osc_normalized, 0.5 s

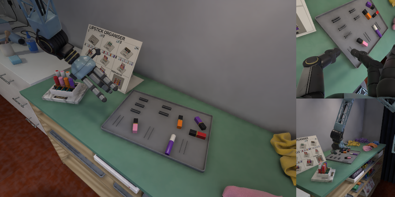R 673 -20 133, 26 -63 -73, -62 -69 38, 27, tips 0 -26 176, 30 123 159, 0 24 178, -30 123 158. Camera 224 -422 581, 70 30 -65, 45 -89 8

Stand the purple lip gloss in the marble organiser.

[-0.013, -0.595, -0.067, 0.273, 0.420, 0.231, 0.65, 0.000, 0.000, 0.000, 0.000, 0.000, 0.000, 0.000, 0.000, 0.000, 0.000, 0.000, 0.000]
